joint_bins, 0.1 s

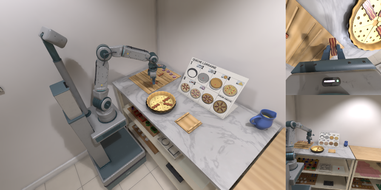R joints -19 16 -38 103 12 65 18, 503 -99 95, 0 1 -100, -67 -75 -1, 21. Torso joints 376. Base. Camera -109 -882 820, 40 64 -65, 80 -60 -10

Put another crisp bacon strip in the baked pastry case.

132 126 123 134 126 125 130 42 128 128 128 128
